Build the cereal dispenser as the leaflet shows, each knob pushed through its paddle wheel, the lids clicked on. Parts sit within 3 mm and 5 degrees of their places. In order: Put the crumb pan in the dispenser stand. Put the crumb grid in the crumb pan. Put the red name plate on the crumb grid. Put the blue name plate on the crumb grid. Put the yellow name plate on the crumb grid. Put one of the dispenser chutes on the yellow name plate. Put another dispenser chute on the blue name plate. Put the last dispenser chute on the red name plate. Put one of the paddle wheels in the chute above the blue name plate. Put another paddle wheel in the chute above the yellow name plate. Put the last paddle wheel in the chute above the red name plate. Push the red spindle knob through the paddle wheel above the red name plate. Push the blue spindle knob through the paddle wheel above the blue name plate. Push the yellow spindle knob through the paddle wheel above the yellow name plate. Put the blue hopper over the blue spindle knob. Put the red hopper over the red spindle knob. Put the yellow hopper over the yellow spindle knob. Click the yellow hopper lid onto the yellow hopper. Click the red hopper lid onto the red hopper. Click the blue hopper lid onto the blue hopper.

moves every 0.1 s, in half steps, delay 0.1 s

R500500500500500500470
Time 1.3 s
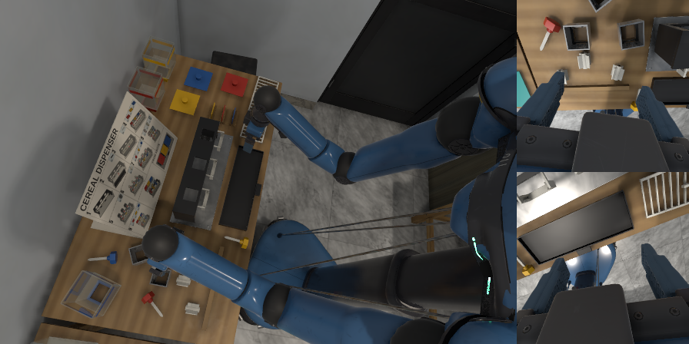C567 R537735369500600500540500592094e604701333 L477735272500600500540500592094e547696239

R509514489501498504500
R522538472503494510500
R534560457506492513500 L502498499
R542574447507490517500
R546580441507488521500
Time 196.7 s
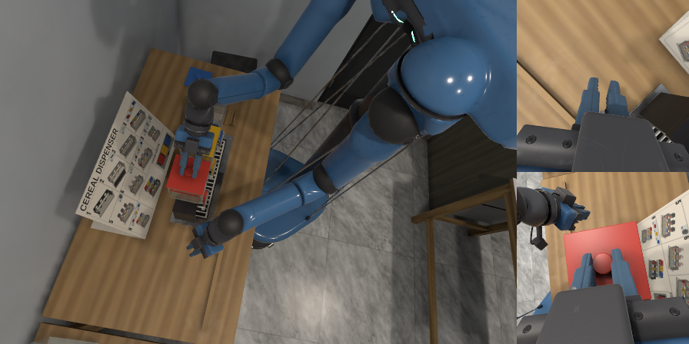C567 R487711325488577438402500519024e552695408 L491762278456587478456500590013e589704326

R502498500500500500500
hold
hold
hold
hold
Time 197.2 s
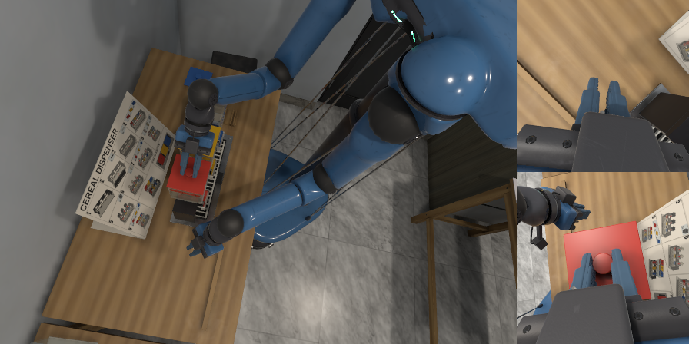C567 R487711325488577438402500519024e552695408 L491762278455587478456500590013e589704326

R500498500500500500518
hold
hold
hold
hold
R504488515
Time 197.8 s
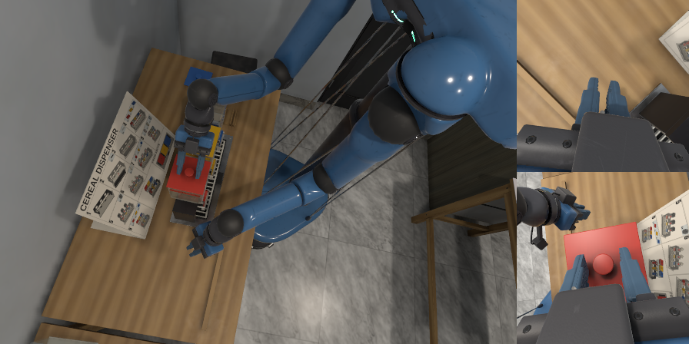C567 R487710324488577438402500519042e552695408 L491762278455587478456500590013e589704326

R506466537502500500500
R501458559502504498500
R493468576503512496500
R484482595503518494500
R476490616503526494500
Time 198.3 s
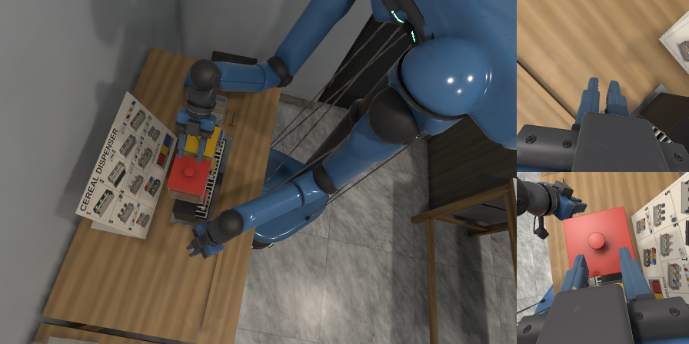C567 R487703336486578439403500523042e552696412 L491762278455587478456500590013e589704326

R471496627503534494500
R470504631503542494500
R468514631503552494500
R466524630503562494500
R468536629503570496500
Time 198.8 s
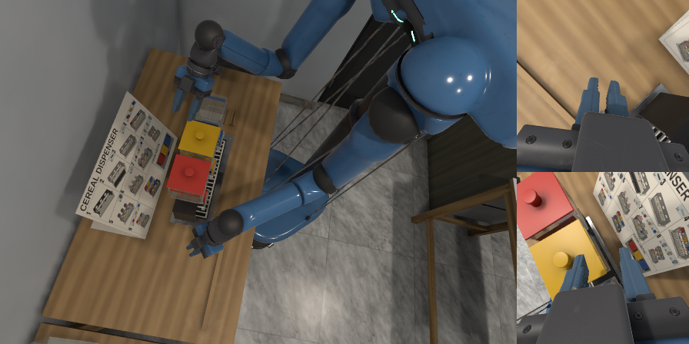C567 R479703371470580449417505556042e559701424 L491762278455587478456500590013e589704326

R472546629502574498500
R479556626504576501500
R489566624506578501500
R500576617508576501500
R510584611508576501500
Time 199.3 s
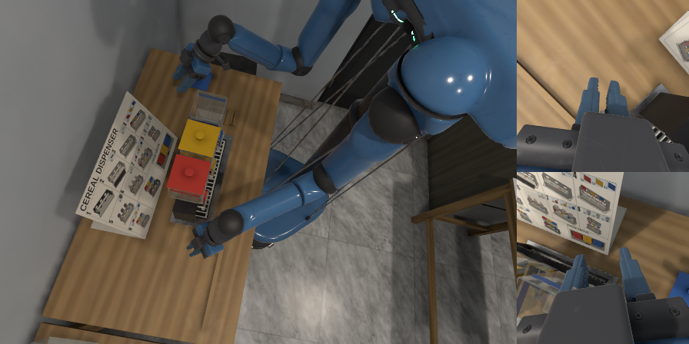C567 R473716405446582481472504596042e575704431 L491762278455587478456500590013e589704326

R516590606508574501500
R519594602508572501500
R522598596508572499500
R524600593506572501500
R525602587504568503500
